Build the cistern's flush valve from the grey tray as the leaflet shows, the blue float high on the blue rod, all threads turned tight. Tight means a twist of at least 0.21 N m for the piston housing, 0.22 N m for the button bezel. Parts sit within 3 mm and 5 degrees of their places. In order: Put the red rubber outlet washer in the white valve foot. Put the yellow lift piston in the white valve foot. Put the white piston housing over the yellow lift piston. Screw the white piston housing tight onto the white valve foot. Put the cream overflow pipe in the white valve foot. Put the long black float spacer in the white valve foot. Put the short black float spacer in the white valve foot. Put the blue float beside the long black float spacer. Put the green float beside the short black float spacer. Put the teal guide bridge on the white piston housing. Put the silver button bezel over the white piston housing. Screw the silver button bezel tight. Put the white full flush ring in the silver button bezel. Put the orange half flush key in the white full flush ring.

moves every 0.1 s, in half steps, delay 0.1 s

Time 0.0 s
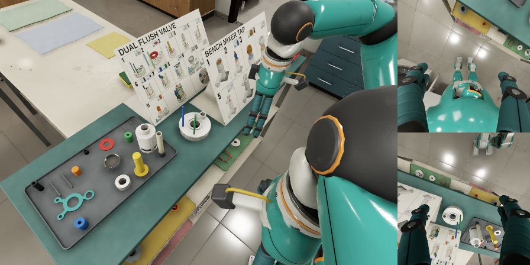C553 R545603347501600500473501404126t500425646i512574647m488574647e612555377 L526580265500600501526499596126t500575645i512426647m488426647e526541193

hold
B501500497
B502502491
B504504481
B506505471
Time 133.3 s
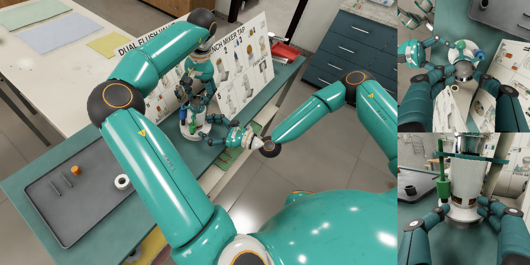C553 R517654370414522546544485589050t500466645i512533647m488533647e620596369 L505621377502600499416502555031t500525645i512476647m488477647e469568313

L498510504498600500500i500499500m500499500
L498508504500608500500
L498508502500610500500
L498508502500612502500e502508504
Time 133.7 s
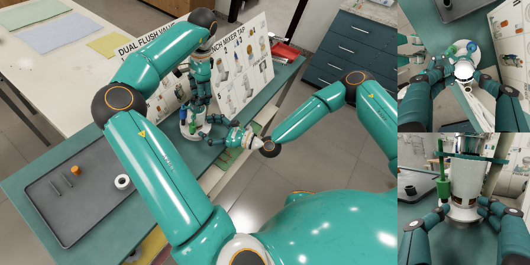C553 R517654370414522546544485588050t500466645i512533647m488533647e620596369 L505621377501600497476503597032t500525645i512476646m488477646e469571314

L498508502500612502500e502506504
L498508502500610500500m500498501e500508504
L498508502500610500500
L498508502500612500500
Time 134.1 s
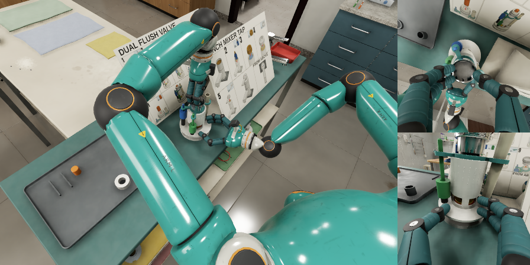C553 R517654370414522546544485588050t500466645i512533647m488533647e620596369 L505621377499600498553502585032t500525645i512476646m488477646e469572315

L498508502500610500500t500499501
Rm500498500 L498508502500610500500i500499501
L498508502500610500500
L496508502500610500500m500498501
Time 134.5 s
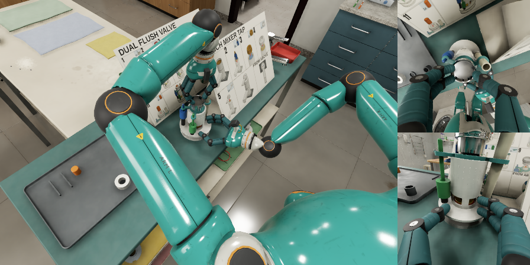C553 R517654370414522546544485588050t500466645i512533647m488533647e620596369 L506621377497600500598503521031t500525646i512476647m488476646e468575315

L496508502500610500500e494508499
L496508502498612500500e496506500
L498508502498612500500t500500499e494508497
L498508502498610500500
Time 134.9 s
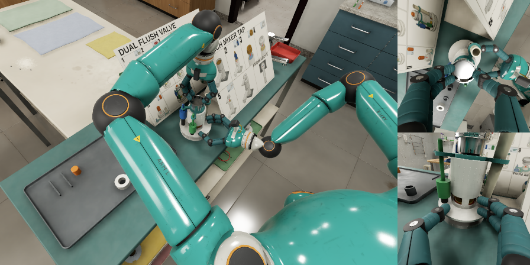C553 R517654370414522546544485588050t500466645i512533647m488533647e620596370 L506621377498600502583503444031t500525646i512476647m488476647e467576315

L498508502500610500500
L498508502500610500500
L498508502498608500500
L498508502498594500500
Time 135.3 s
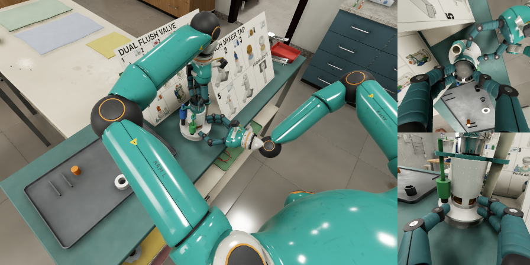C553 R517654370414522546544485588050t500466645i512533647m488533647e620596369 L505621377499600503519503402031t500525645i512476647m488476647e466578315

L498508502498572500500
Rt500499501 L498508502498542500500
Lm500497500
hold
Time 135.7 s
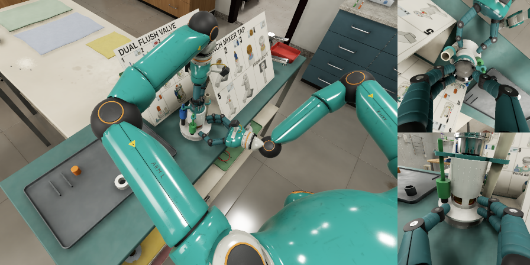C553 R517654370414522546544485589049t500466646i512533647m488533647e620596370 L505622377500600503485503401031t500525645i512476647m488476647e466579315

Rt500498501 L500508502498502500500
L500506502m500498501
L500500502m500499501
L500492502498496500500
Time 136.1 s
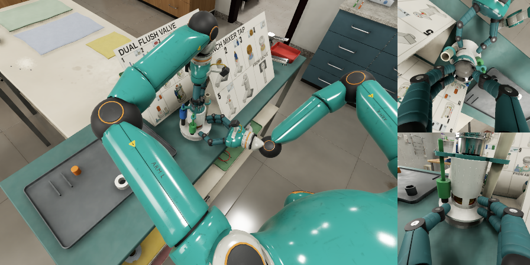C553 R517654370414522546544485589049t500466646i512533647m488533647e621596370 L505621377501600503485503401032t500525645i512476647m488474647e466579315

Rt500497500 L498492502498474500500m500501500e504484498
L498498502500448500500m500502499e502488498
L500500502500420500500i500501499
L500504502500402500500
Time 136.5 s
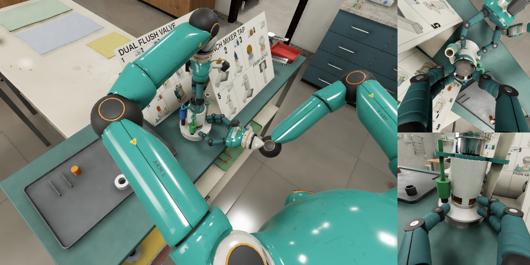C553 R517654370414522546544485589049t500466646i512533647m488533647e621596369 L505620377500600502521502402032t500525645i512476647m488475647e466578315

L500500504500394500500m500501500
L500502504500392500500
L500502502500392500500e504486498
L498502502500392500500
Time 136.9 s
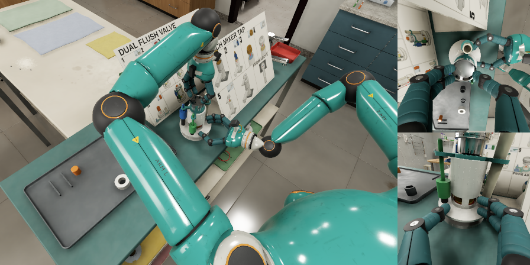C553 R517654370414522546544485589049t500466646i512533647m488533647e620596369 L505620377498600501584503446031t500525645i512476646m488476647e467575315

L498500504500392500500
L498500504500392500500
Rt500497500 L498502504500392500500
L498502502500392500500
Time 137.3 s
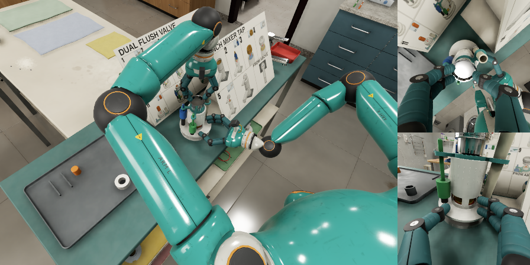C553 R517654370414522546544485589050t500466646i512533647m488533647e620596369 L505620378498600500597502523031t500525645i512476646m488476647e469574315

L498502502500392500500
Rt500498500 L498502502500392500500e502486498
L498502502500392500500
Rm500499500 L498500502500392500500
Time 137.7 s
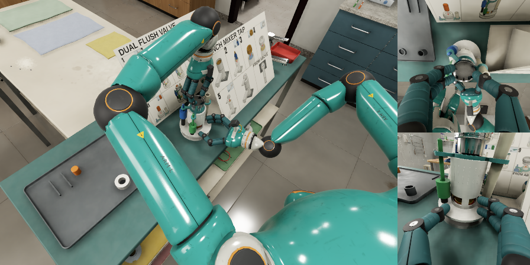C553 R517654370414522546544485589050t500466645i512533647m488533646e620595369 L505620378499600498552502586031t500525645i512476646m488476647e469571315

L498504502500392500500
L498500502500392500500
L498502500500392500500
L498502502500392500500e501484492
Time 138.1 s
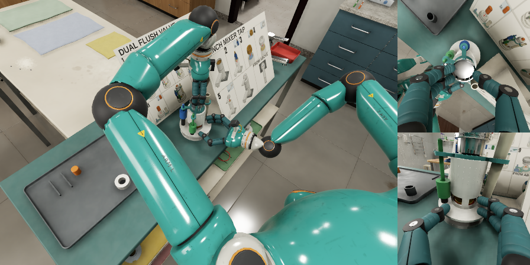C553 R517654370414522546544485589050t500466645i512533647m488533646e620596369 L505620377501600498475502597031t500525645i512476646m488476647e469570314

L498500502500392500500
L498500500500394500500
Rt500498501 L498498500500410500500
Rm500499501 L498504502500430500500
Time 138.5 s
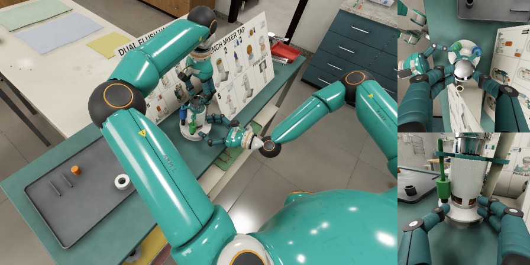C553 R516654370414522546544485589050t500466645i512533647m488533646e620596370 L505620377502600499416502554031t500525645i512476646m488476647e469567313

L498510502500460500500
L498516502500490500500
L498514502498524500500
L500508502498554500500
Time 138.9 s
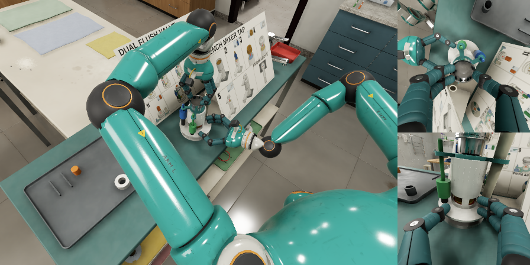C553 R517654370414522546544485589049t500466646i512533647m488533647e620596370 L505622377502600499410502544031t500525645i512476646m488477646e469568313

L500508502498582500500
L498508502500600500500i500499501
L498508502500608500500m500498501e500510504
L498508502500610502500e502506504
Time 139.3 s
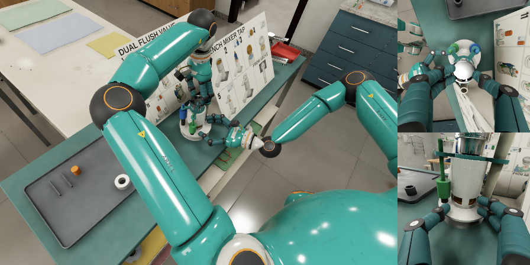C553 R517654370414522546544485589049t500466646i512533647m488533647e620596370 L505622377501600498457502590030t500525645i512477646m488478646e469570314

L498508502500612502500m500497501e502506504
Rm500499500 L498508502500612500500i500498501
L498508502498610500500m500497501
Rt500497500 L498508502500610500500
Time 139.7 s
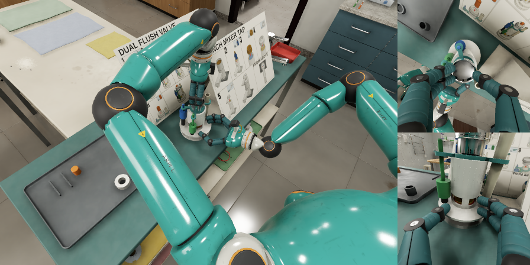C553 R517654370414522546544485589049t500466646i512533647m488533647e620596369 L505622377499600498536502593030t500525645i512477646m488477646e469572315

L498508502500610500500m500496501
L496508502500610500500i500498501
Rm500499500 L498508502500610500500
L498508502500610500500
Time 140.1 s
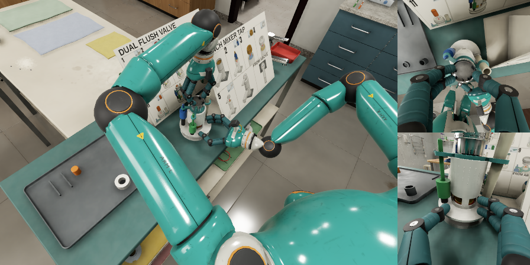C553 R517654370414522546544485588050t500466645i512533647m488533647e620596369 L506622378498600500592502540031t500525645i512477646m488477646e468574315

L498508502500610500500i500497501m500496501e492506495
L496508502500610500500e494504497
L496508502498610500500
L498508502498610500500
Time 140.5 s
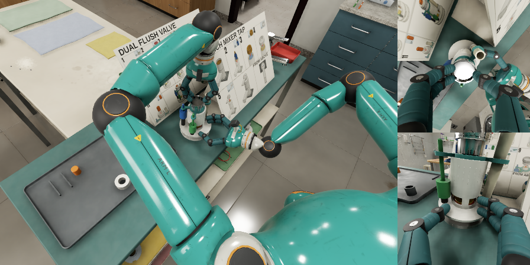C553 R517654370414522546544485588050t500466645i512533647m488533647e620596370 L505622377497600501593503462031t500525645i512477646m488476646e467575315

L498508502498612500500
L498508502498612500500
L498508502498610498500i500497501m500497501
L498508502498606498500e494508497
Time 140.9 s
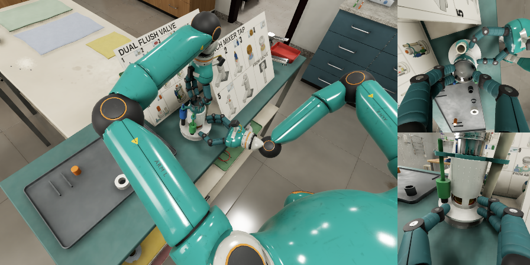C553 R517654370414522546544485588050t500466645i512533647m488533647e620596370 L505622377499600503537503407032t500525645i512476646m488475646e466578315

L498508502498592500500
L498508502498574500500
L500508502498544500500
hold
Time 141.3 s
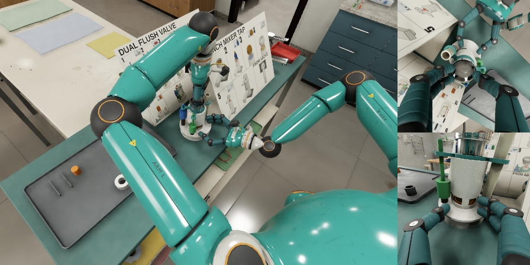C553 R517654370414522546544485589050t500466645i512533647m488533647e620596369 L505622377500600503486503401032t500525645i512476647m488475647e466579314

Lm500498501
hold
L500506502
L500500502m500499501
L500492504498496500500
L500492504500474500500i500499501m500500501
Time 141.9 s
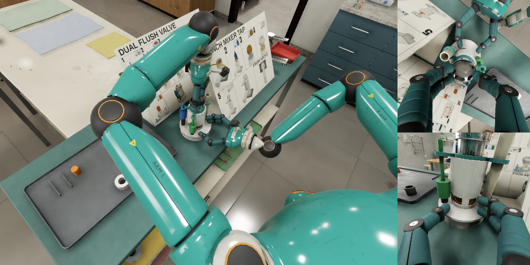C553 R517654370414522546544485589050t500466645i512533647m488533647e620596369 L505621377500600502486502401033t500525645i512474647m488474647e466578315

L500496502500448500500i500501500m500502500
Rt500498501 L500500502500422500500i500502499m500502499
L500502502500402500500
L500502502500394500500e502486496
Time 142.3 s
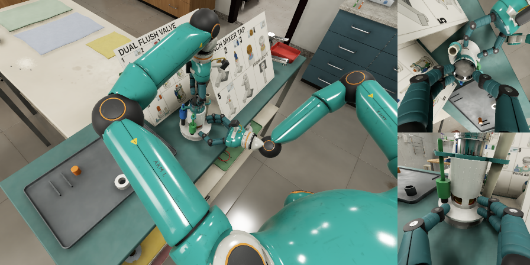C553 R517654370414522546544485589050t500466646i512533647m488533647e620596369 L505620377499600502539503408032t500525645i512476647m488476647e467577315

Rm500499500 L500502502500392500500
L498500504500392500500
L498504504500392500500
L498502504500392500500
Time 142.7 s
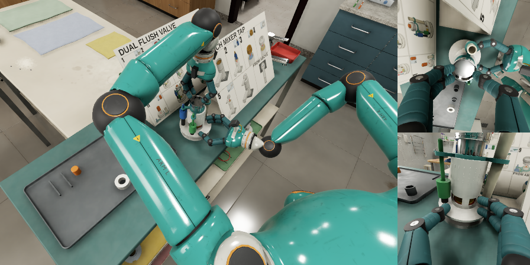C553 R517654370414522546544485589049t500466646i512533647m488533647e620596369 L505620377498600501593503463031t500525645i512476647m488476647e468575315

Rt500497500 L500502502500392500500
L498502502500392500500
L498502502502392500500e502486500
L498500504502392500500
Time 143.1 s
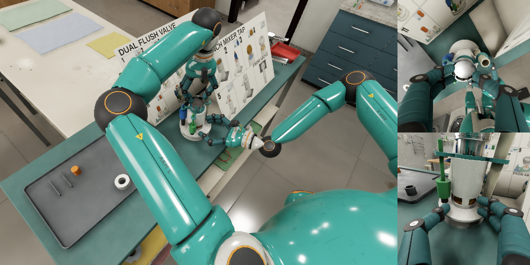C553 R517654370414522546544485589050t500466645i512533647m488533646e620596369 L505621378498600499591502541031t500525645i512476647m488476647e469573315

L498500502500392500500
L498502502500392500500
L498502502500390500500
L498502502500390500500e502488496
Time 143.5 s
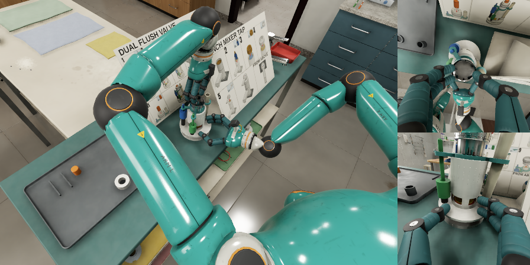C553 R517654370414522546544485589050t500466645i512533647m488533646e620596369 L505620378499600498533502594031t500525645i512476647m488476647e469572315

L496502502500392500500
L498500502500392500500
L498502502500392500500
L498502500500392500500
